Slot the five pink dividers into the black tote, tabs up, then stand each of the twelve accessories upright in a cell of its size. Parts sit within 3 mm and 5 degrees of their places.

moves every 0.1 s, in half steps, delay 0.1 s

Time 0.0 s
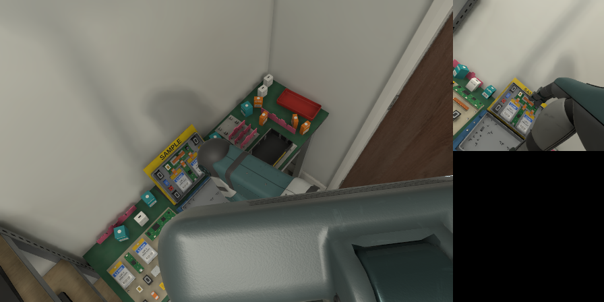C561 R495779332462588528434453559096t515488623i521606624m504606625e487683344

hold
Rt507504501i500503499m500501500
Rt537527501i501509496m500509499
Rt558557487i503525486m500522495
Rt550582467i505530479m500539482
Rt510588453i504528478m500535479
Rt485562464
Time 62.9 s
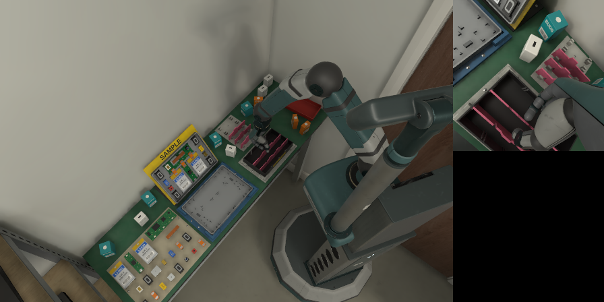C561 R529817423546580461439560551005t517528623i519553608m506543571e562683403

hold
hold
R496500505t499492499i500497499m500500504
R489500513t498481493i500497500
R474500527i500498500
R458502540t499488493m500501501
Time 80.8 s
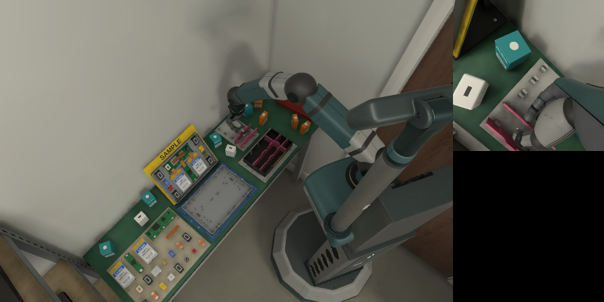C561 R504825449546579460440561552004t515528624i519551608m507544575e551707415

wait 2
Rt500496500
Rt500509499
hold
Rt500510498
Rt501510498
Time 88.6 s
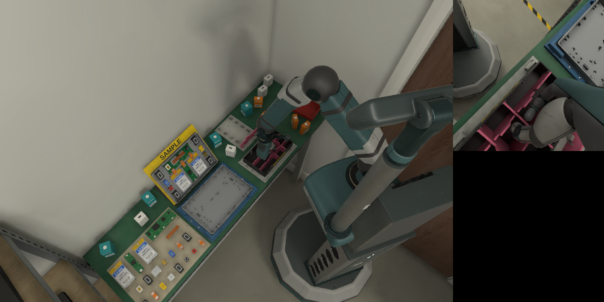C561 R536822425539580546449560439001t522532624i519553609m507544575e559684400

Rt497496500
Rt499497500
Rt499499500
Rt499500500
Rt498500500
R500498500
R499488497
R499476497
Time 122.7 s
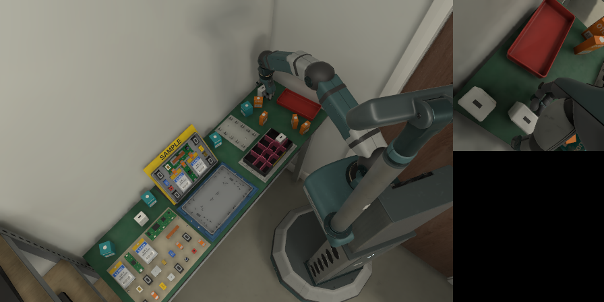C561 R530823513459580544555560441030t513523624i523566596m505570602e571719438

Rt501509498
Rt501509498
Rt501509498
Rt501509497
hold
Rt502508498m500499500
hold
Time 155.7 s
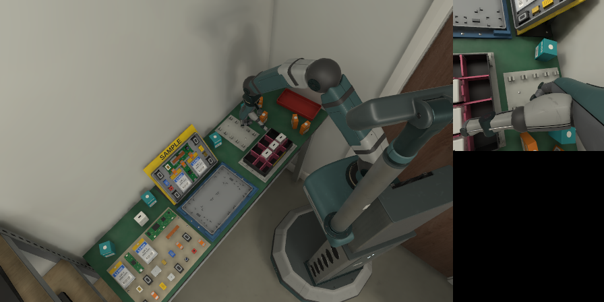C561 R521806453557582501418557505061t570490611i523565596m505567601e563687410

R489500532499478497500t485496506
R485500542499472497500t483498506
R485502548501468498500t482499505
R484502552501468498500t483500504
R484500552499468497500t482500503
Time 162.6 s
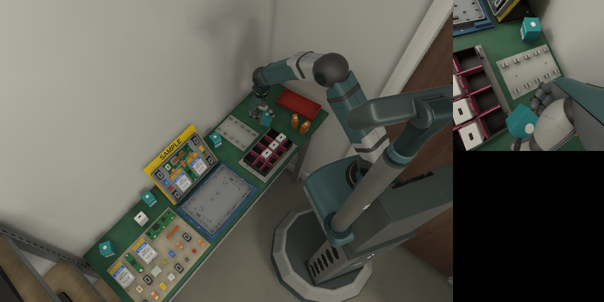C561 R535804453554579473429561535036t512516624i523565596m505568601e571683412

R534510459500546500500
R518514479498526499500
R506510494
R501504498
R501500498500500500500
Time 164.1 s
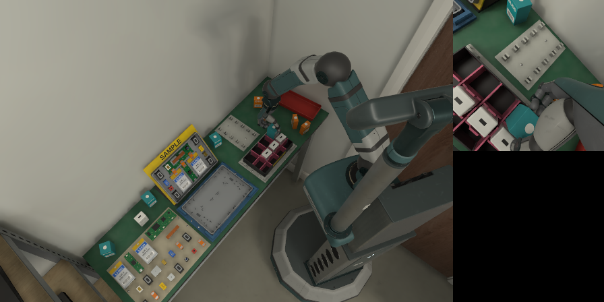C561 R539814446547579461439561550036t512516624i523565596m505568601e570685414

R497528503495500496500
R499526504493500495500
R499522504493500495500
R499516504495500496500
R499510504497500497500
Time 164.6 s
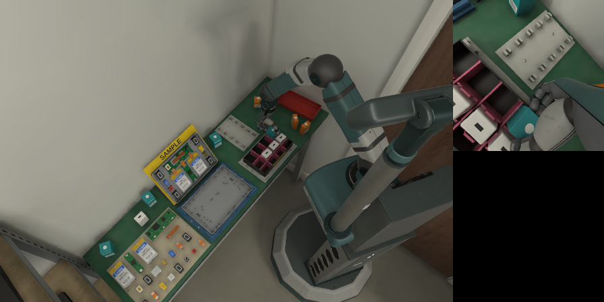C561 R539820447550575458441566547036t512516624i523565596m505568601e566691418

R499506502
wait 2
R500500500
hold
Rt503492500m500499500
hold
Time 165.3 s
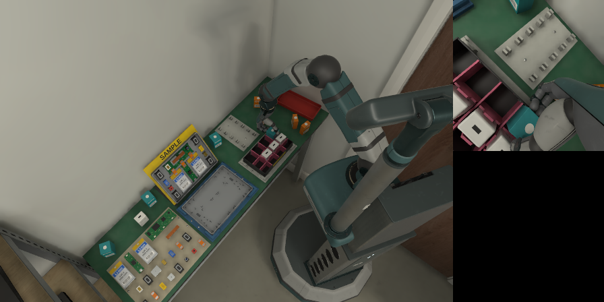C561 R539821447551575457441566546036t512516624i523565596m505568601e566692419

Rt503492500
Rt502494500m500501500
Rt500498500
hold
Rt500501500
Rt500501500
hold
Rt500501500
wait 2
R499486502
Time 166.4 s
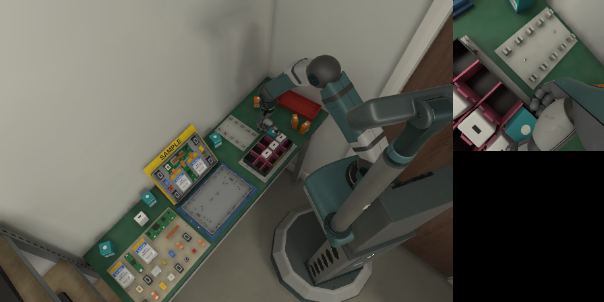C561 R539821447551575457441566547044t515507625i523565596m505569601e566692419

R497472501500498500500
R489456500500488500500
R477450498499472502500
R458464494499446504500
R441484488497420503500
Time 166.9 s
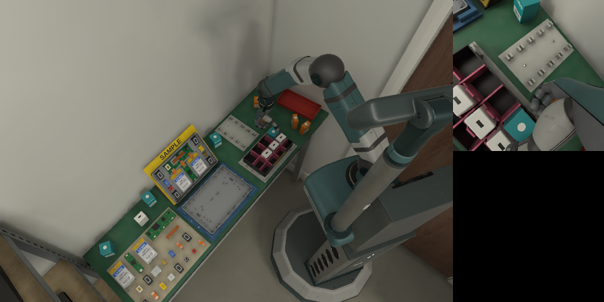C561 R536812447555575465435566538044t515508625i523565596m505569601e566688414

R429498486496404505500
R427500485498398506500
R427500485498396506500
R431500486498396506500
R430500488498398506500
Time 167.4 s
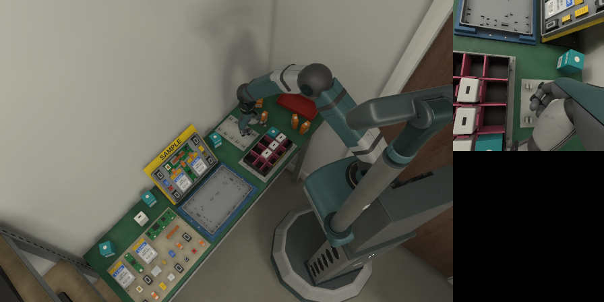C561 R517811445561578517428563471044t515508625i523565596m505569601e556693408

R432500489498398506500
R434500489498400506500
R434500489499402504500
R435500492499404504500
R434498494501404504500
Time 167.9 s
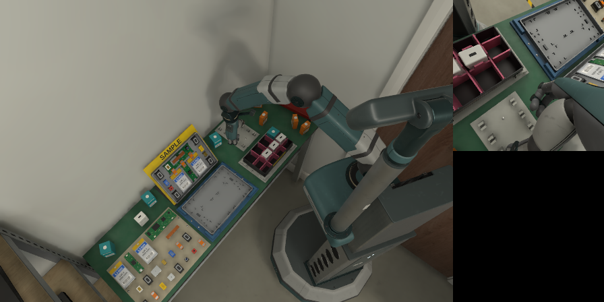C561 R498811444522580556476560423044t515508625i523565596m505569601e548697403

R436500494501406504500
R436500496501408504500
R439504498501416503500
R449506499501428503500
R466512501501450503500
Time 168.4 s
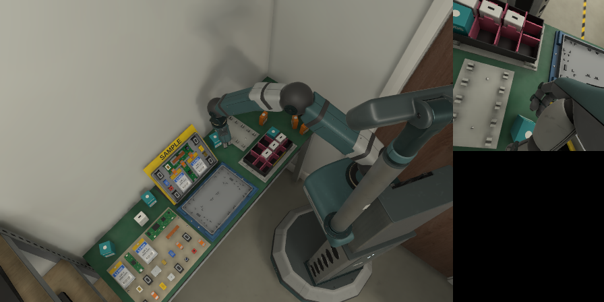C561 R480812443473580553537560429044t515508625i523565596m505569601e544702400

R481516500501474503500
R492512499500490500500
hold
hold
hold
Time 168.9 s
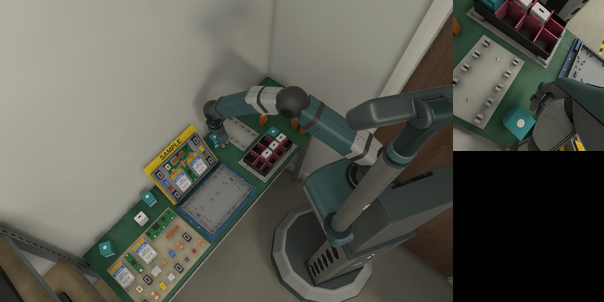C561 R476815442464580548549560437044t515508625i523565596m505569601e543705401

hold
R499518502500498500500
R499534504500496500500
R501542504
R499536502
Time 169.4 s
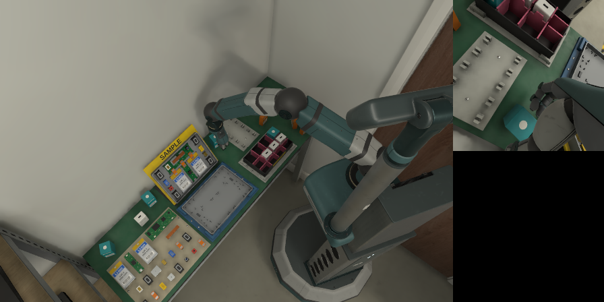C561 R475820443463580547550560437044t515508625i523565596m505569601e541708402

R499526504
R496514505
R496506505
hold
hold
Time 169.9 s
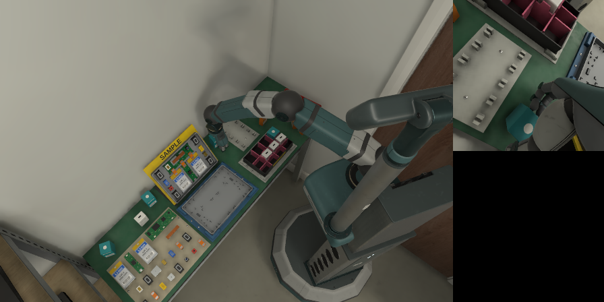C561 R475824444463580547550560437044t515508625i523565596m505569601e540712402

hold
Rt498508500
Rt496508500
Rt497510499
Rt499510499
Rt500510499
Rt500510499m500499500
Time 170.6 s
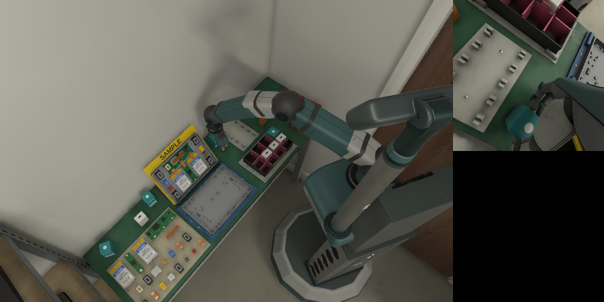C561 R475824444463580547550560437036t512516624i523566596m505569602e540712402

Rt499510499
hold
Rt500509499
Rt501508499
hold
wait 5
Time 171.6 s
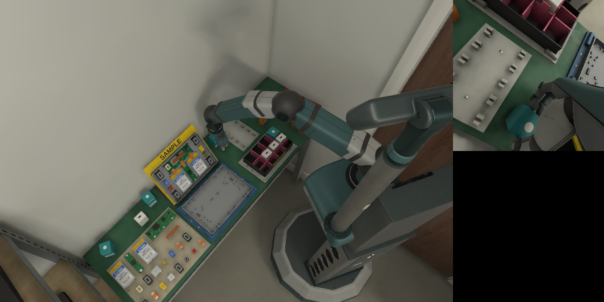C561 R475824444463580547550560437036t512517624i523566596m505570602e540712402

R500498500
hold
R500494500
R500490500
R500486500
R502478501
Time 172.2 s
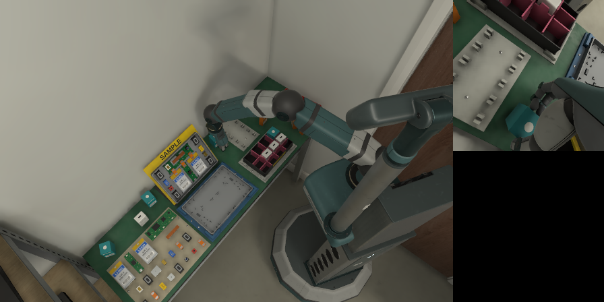C561 R475822444463580547550560437036t512517624i523566596m505570602e540711402

R502454501500502500500
R504432499500508500500
R516426497500524500500
R528436493500542500500
R541458491500564500500
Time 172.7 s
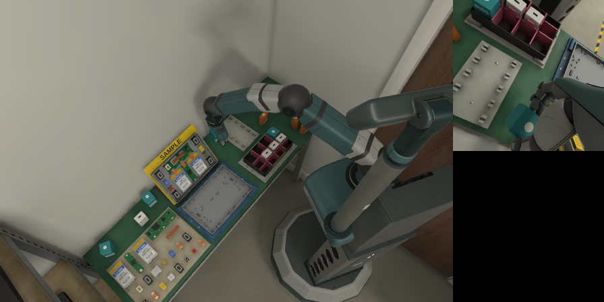C561 R478807443471580553539560430036t512517624i523566596m505570602e545700400

R550482490501580498500
R554496491499586497500
R555500494499590497500
R555498494501592498500
R555500494501592498500
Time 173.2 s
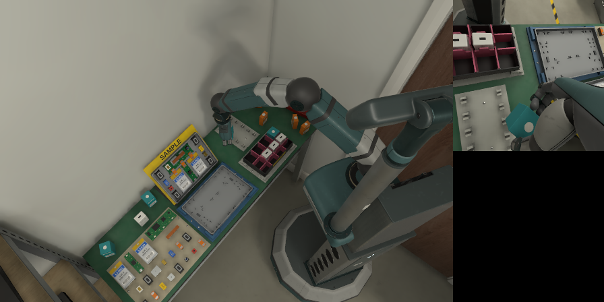C561 R494805441516580558480560423036t512517624i523566596m505570602e550693400

R554500496501594498500
R556500498501594498500
R558500499501596498500
R559500500501596498500
R559500500501598498500
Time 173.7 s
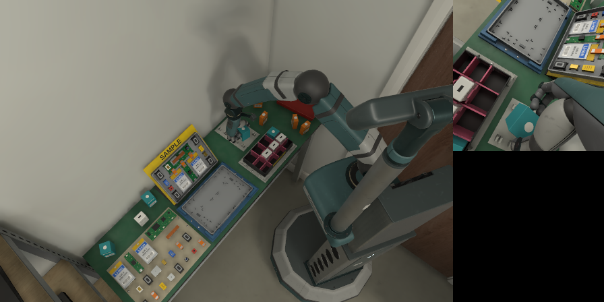C561 R510805440555579526429561464036t512517624i523566596m505570602e556688403

R561500500501600498500
R563500501501602496500
R563498501501600496500
R559498502501592498500
R553500500501580498500
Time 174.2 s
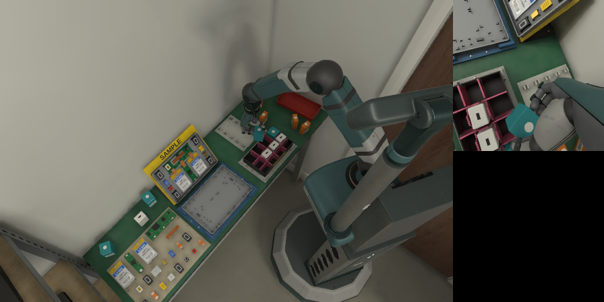C561 R526805438556578473429562532036t512517624i523566596m505570602e565682406

R536500500501554498500
R519500500501530498500
hold
hold
R500500500500500500500
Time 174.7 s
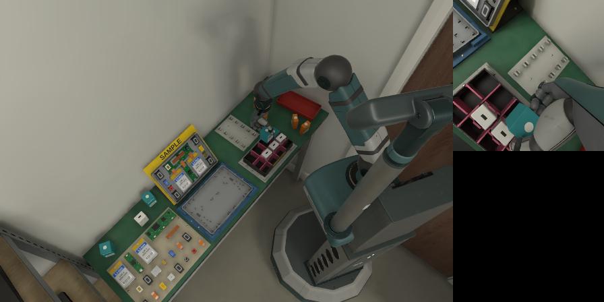C561 R531805437548578459441563550036t512517624i523566596m505570602e568680406

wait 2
R500512500500502500500
R503524499499504497500
R502532501
R500532500500502500500
R501526498
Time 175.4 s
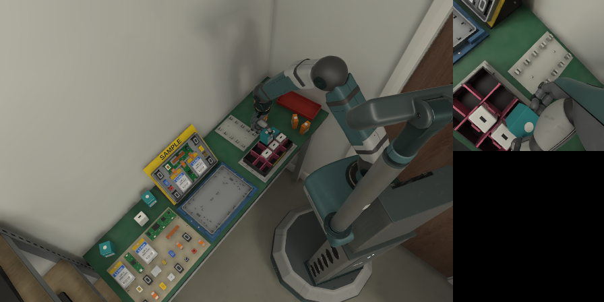C561 R531811437548577457442564551036t512517624i523566596m505570602e566684409

R503522499
R502524501
R500526500498500499500
R497528501497500497500
R497526501495500496500
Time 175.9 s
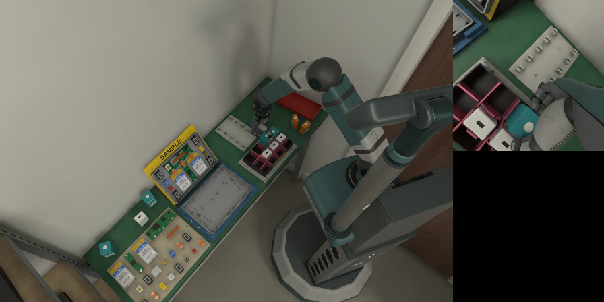C561 R531817437548576457443565551036t512517624i523566596m505570602e563688411

R497520503495500496500
R499516504495500496500
R499510502
R500506500
R500502500500500500500
